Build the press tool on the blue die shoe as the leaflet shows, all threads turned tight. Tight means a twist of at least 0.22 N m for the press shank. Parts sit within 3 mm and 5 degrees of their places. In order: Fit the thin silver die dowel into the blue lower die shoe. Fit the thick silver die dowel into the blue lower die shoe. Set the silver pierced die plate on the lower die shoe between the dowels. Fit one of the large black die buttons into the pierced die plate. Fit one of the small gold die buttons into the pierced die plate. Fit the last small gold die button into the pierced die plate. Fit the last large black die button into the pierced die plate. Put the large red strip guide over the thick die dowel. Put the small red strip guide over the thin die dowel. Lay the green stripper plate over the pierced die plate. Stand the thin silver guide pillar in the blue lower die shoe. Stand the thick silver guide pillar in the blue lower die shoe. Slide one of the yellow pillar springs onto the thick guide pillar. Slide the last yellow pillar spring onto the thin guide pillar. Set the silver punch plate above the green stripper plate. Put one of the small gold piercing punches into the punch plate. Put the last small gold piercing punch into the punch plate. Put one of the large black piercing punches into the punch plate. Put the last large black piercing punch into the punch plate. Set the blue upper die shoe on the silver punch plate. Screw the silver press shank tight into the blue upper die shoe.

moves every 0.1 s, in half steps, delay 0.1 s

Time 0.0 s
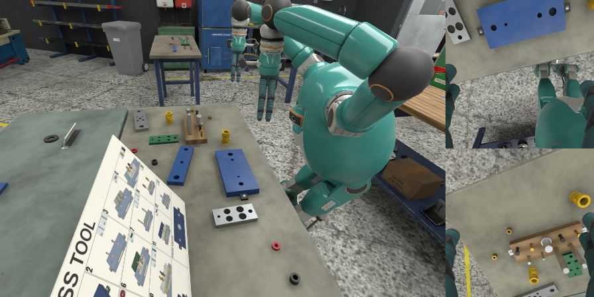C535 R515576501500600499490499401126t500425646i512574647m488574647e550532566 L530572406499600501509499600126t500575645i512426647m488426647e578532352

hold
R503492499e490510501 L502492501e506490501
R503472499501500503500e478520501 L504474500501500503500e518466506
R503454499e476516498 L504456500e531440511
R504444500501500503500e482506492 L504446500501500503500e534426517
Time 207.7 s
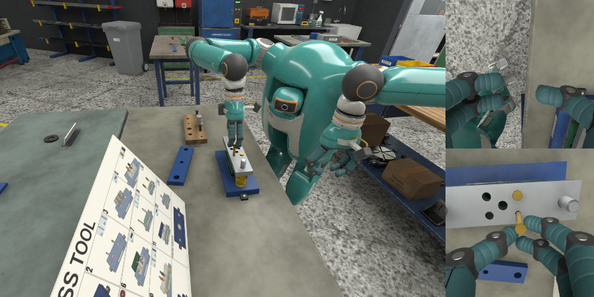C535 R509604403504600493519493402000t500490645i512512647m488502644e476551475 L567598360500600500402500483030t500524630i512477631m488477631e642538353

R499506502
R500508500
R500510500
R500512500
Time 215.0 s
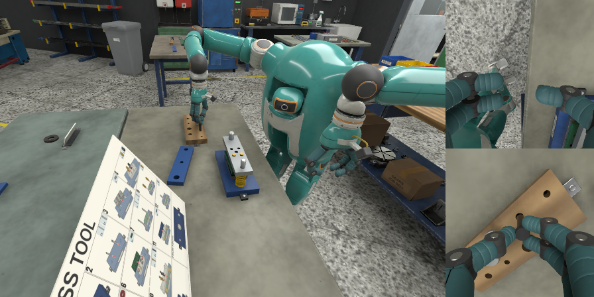C535 R477617472500600500454500411006t500488645i512511647m488511646e467548544 L567598360500600500402500483030t500524630i512477631m488477631e642538353

R538450441500480500500
R544456431500476500500e483488417
R549458427500474500500e487482410
R550458425500474500500
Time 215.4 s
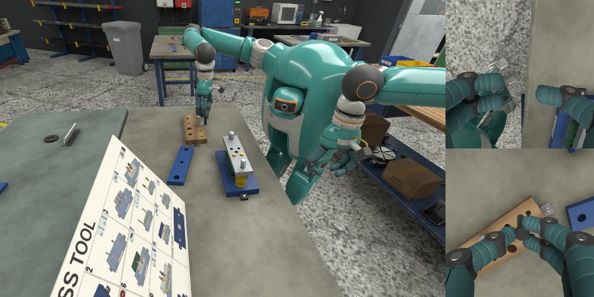C535 R486605459500600500468500405006t500488645i512511647m488510646e464545528 L567598360500600500402500483030t500524630i512477631m488477631e642538352

R552458426500474500500
R550456425500472500500
R551458423500472500500
R551462423500472500500
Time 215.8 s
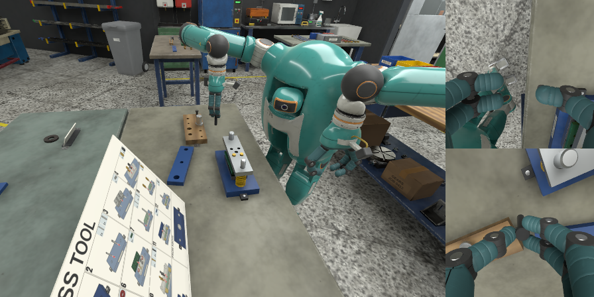C535 R496597445500600500485500401006t500488645i512511647m488510646e464543512 L567598360500600500402500483030t500524630i512477631m488477631e642538352

R552466426498472499500
R546484432498476499500e526488423
R541504441500480500500
R537530448500480500500
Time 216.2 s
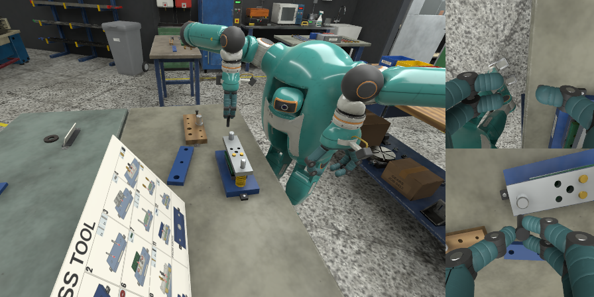C535 R508591427500600500507500400006t500488645i512511647m488510646e471540489 L567598360500600500402500483030t500524630i512477631m488477631e642537353

R530552455498484499500
R522550466498488499500
R514534480500492500500
R507518492
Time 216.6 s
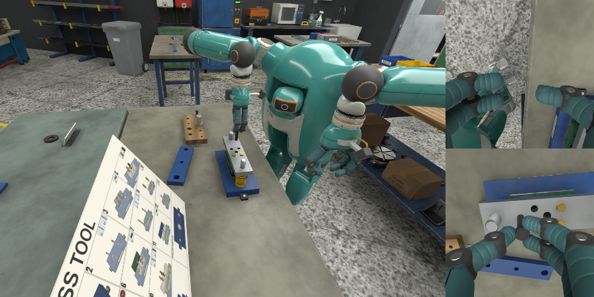C535 R514600419500600500519500402006t500488645i512511647m488510646e474546480 L567598360500600500402500483030t500524630i512477631m488477631e642538353

hold
hold
hold
hold
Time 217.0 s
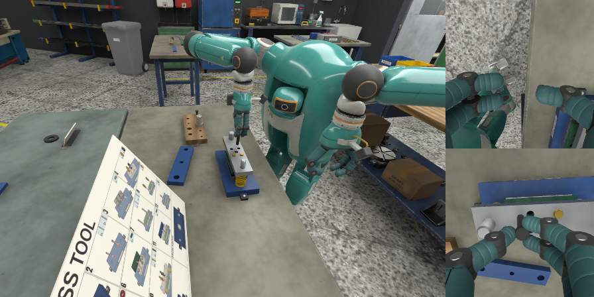C535 R514602418500600500519500402006t500488645i512511647m488510646e474546480 L567598360500600500402500483030t500524630i512477631m488477631e642538353

R504500489494500499500
R508502479492500498500
R506502485494500499500
R503500495
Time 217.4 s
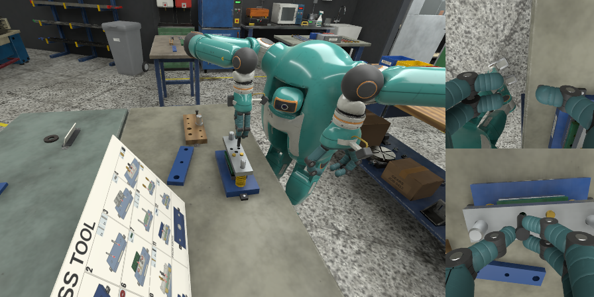C535 R516602415501600496519496402006t500488645i512511647m488510646e474547479 L567598360500600500402500483030t500524630i512477631m488477631e642538353

hold
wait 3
R500500500503500499500
hold
R500502500
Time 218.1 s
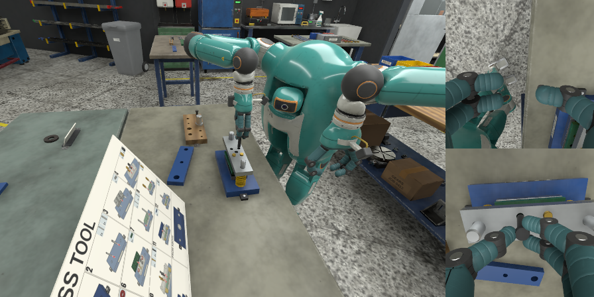C535 R516602415501600497519497402006t500488645i512511647m488510646e474547479 L567598360500600500402500483030t500524630i512477631m488477631e642538353

R500506500
R500506500
R500506500
R500506500
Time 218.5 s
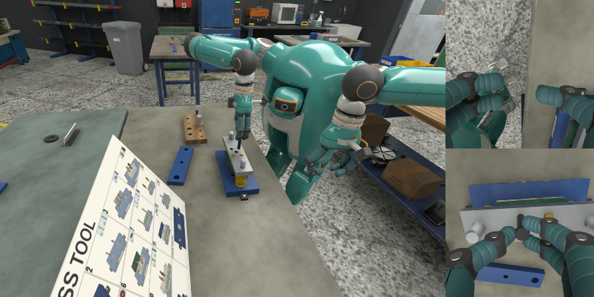C535 R516603415501600497519497402006t500488645i512511647m488510646e474548479 L567598360500600500402500483030t500524630i512477631m488477631e642538353

R500508500
R500508500
R500510500
R500512500
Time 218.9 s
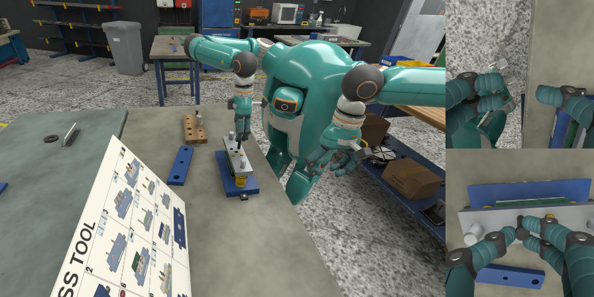C535 R516605415501600497519497402006t500488645i512511647m488510646e474549479 L567598360500600500402500483030t500524630i512477631m488477631e642538353

R500512500
R502512501
R502510501
R500510500
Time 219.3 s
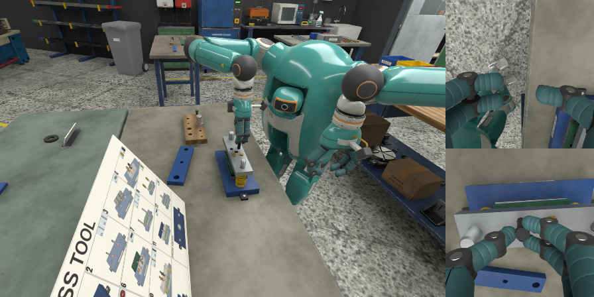C535 R516607415501600497519497402006t500488645i512511647m488510646e474550479 L567598360500600500402500483030t500524630i512477631m488477631e642538353

R500512500
R500512500
R500510500
R500508500
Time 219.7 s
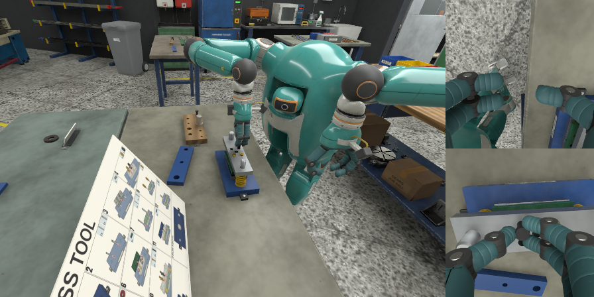C535 R516610415501600497519497402006t500488645i512511647m488510646e473552479 L567598360500600500402500483030t500524630i512477631m488477631e642538353

R500508500
hold
R500502500
hold
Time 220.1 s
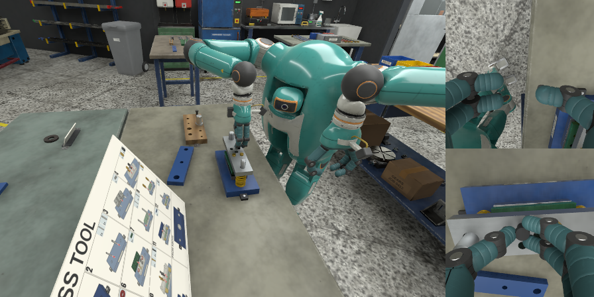C535 R516611415501600497519497402006t500488645i512511647m488510646e473552479 L567598360500600500402500483030t500524630i512477631m488477631e642538353

Rt500504498i500496498m500498499
Rt500501500i500499500m500499500
Rt500498500i500502500m500502500
Rt500497500i500503500m500503500
Rt500496500i500504500m500504500
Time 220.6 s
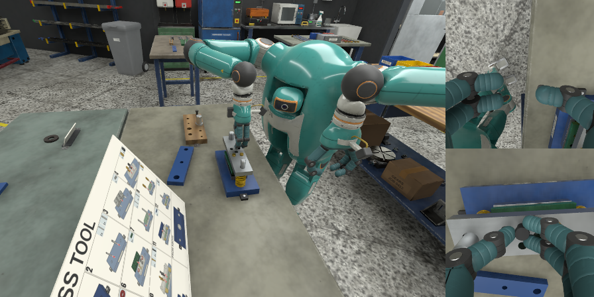C535 R516611415501600497519497402009t500486646i512512647m488512647e473552479 L567598360500600500402500483030t500524630i512477631m488477631e642538353

Rt500493500i500508500m500507500
Rt500495500i500506500
hold
hold
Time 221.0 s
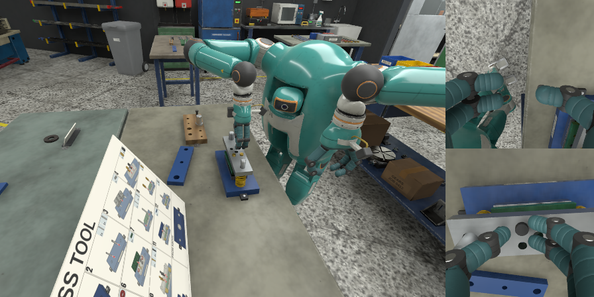C535 R516611415501600497519497402021t500480646i512519647m488518647e473552479 L567598360500600500402500483030t500524630i512477631m488477631e642538353

hold
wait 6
R495480504
R488458514
R471450530e485466538
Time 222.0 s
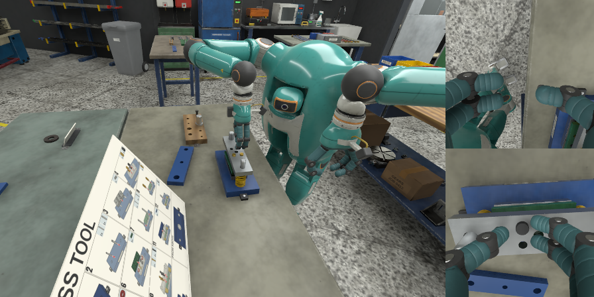C535 R515608416501600497519497402023t500480646i512519647m488519647e473550480 L567598360500600500402500483030t500524630i512477631m488477631e642538353

R455456546
R442472561
R436490571502500501500
R437504577
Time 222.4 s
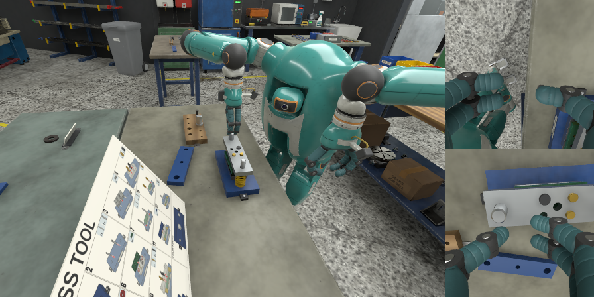C535 R506601425501600497519497402023t500480646i512519647m488519647e468546491 L567598360500600500402500483030t500524630i512477631m488477631e642538353

R441510579
R445514579
R447516580503500499500e493500595
R450516582
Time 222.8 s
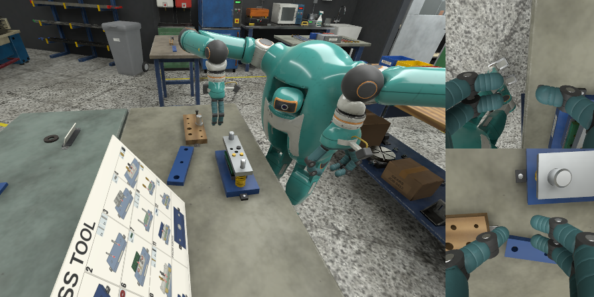C535 R491603444501600497519497402023t500480646i512519647m488519647e463548517 L567598360500600500402500483030t500524630i512477631m488477631e642538353

R454516584
R458516584502500501500
R460516585
R462516589
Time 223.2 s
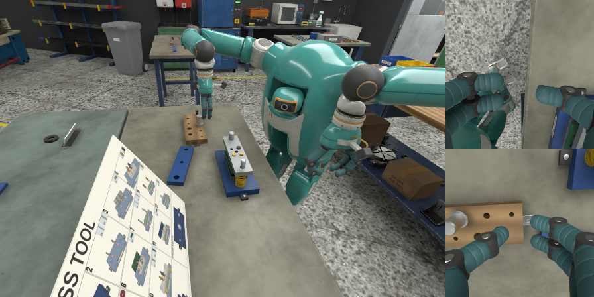C535 R481606462501600498519498402023t500480646i512519647m488519647e466548539 L567598360500600500402500483030t500524630i512477631m488477631e642538353

R466516591
R470516591502500501500
R475518592
R477518595
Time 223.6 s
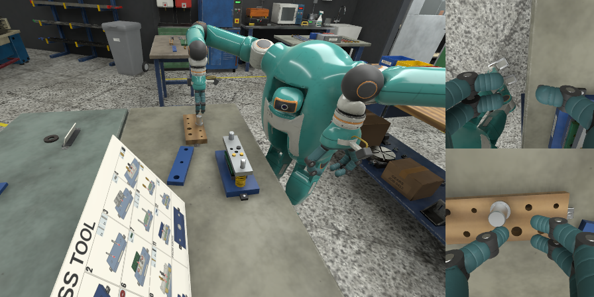C535 R474610482500600499519499402023t500480646i512519647m488519647e475545560 L567598360500600500402500483030t500524630i512477631m488477631e642538353

R479518596503500499500
R484522592
R488526585
R492526562
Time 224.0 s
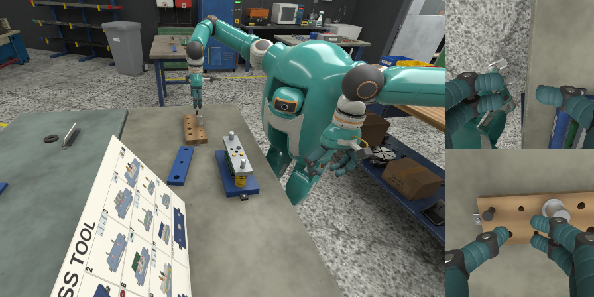C535 R470615503500600500519500402023t500480646i512519647m488519647e488539575 L567598360500600500402500483030t500524630i512477631m488477631e642538353

R497524537
R498516515
R500506504
hold
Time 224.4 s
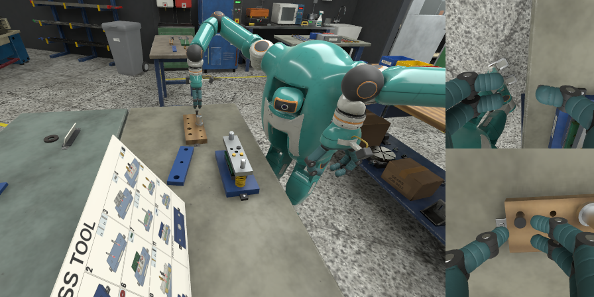C535 R469619510500600500519500402023t500480646i512519647m488519647e492537577 L567598360500600500402500483030t500524630i512477631m488477631e642538353

hold
hold
R498514499
R498526499
R498530499
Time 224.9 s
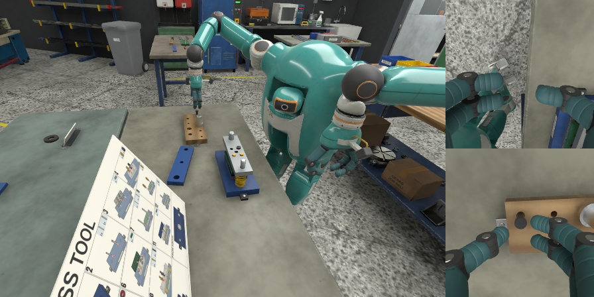C535 R468621510500600500519500402023t500480646i512519647m488519647e491538576 L567598360500600500402500483030t500524630i512477631m488477631e642538353

R498526499t500505500i500495500m500496500
R500520500i500494500m500495500
R500512500t500506500i500494500m500495500
Rt500506500i500494500m500495500
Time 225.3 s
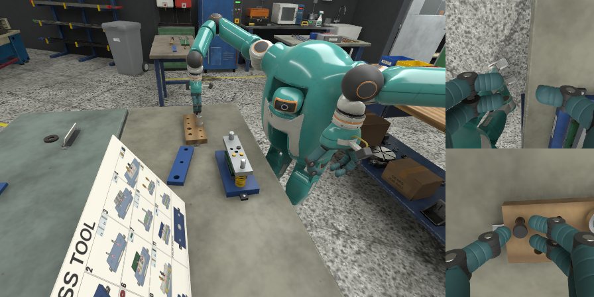C535 R468626510500600500519500402015t500484646i512515647m488516647e489540576 L567598360500600500402500483030t500524630i512477631m488477631e642538353

Rt500505500i500494500m500495500
Rt500501500i500494500m500495500
Ri500499499m500495500
Rt500504498i500496498m500498499
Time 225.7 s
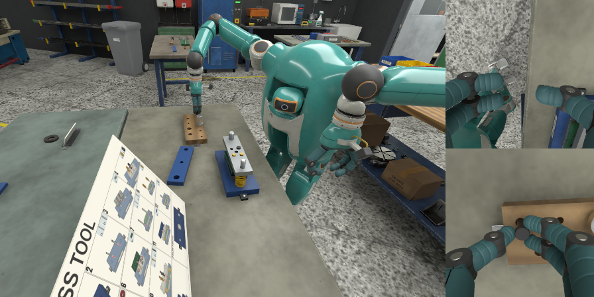C535 R468626510500600500519500402008t500486646i512511648m488511647e489540576 L567598360500600500402500483030t500524630i512477631m488477631e642538353

Rt500509496i500495497m500498498
Rt500510496i500494498m500497498
Rt500507497i500495498
R500496500t500506498
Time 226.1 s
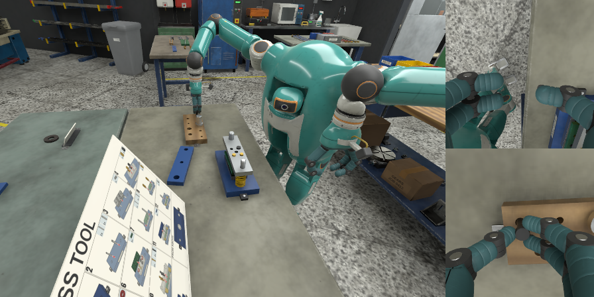C535 R468626510500600500519500402006t500488645i512511647m488511646e489540576 L567598360500600500402500483030t500524630i512477631m488477631e642538353

R500476500i500494498
R501454498
R500436484
R501428466
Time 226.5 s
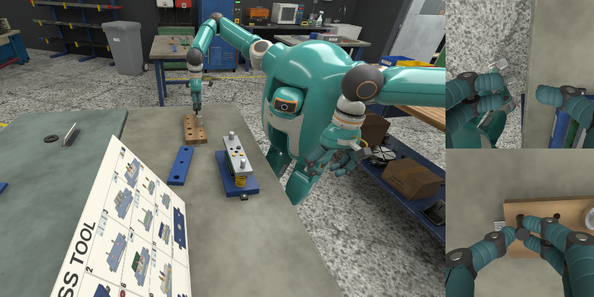C535 R468619509500600500519500402006t500488645i512511647m488511646e491538576 L567598360500600500402500483030t500524630i512477631m488477631e642538353

R502432441
R505442420t500507497m500495498e445514447
R510454407t500508497i500493497e433518432
R513464401m500494498e432520417
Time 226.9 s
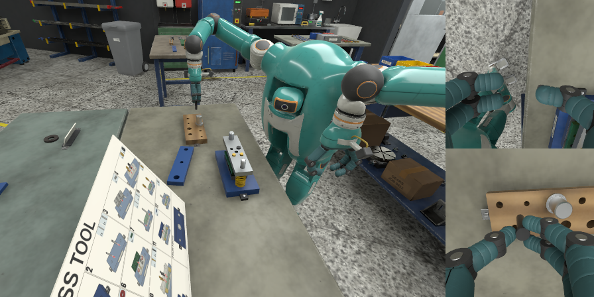C535 R469605495500600500519500402006t500488645i512511647m488511646e480540566 L567598360500600500402500483030t500524630i512477631m488477631e642538353

R519480400500500500500i500492497e436520410
R521488399t500505498i500494498m500496499
R526494402
R531496402t500506498
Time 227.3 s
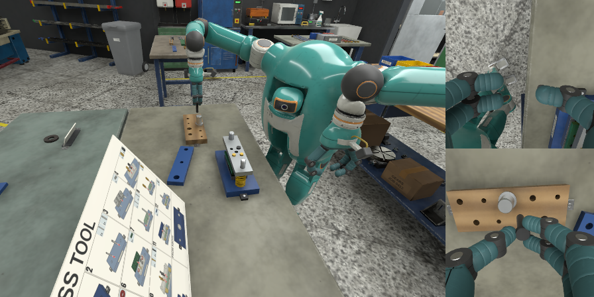C535 R474601473500600500519500402006t500488645i512511647m488511647e468544545 L567598360500600500402500483030t500524630i512477631m488477631e642538353

R535494403
R541494406
R544494408
R548494410e496496399
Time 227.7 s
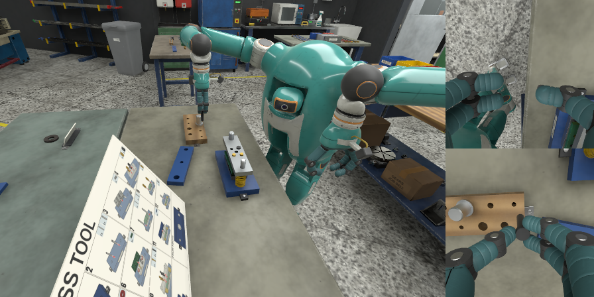C535 R483600452500600500519500402006t500488646i512511647m488511647e463547521 L567598360500600500402500483030t500524630i512477631m488477631e642538353

R551494412
R554494414
R561496415
R563498419
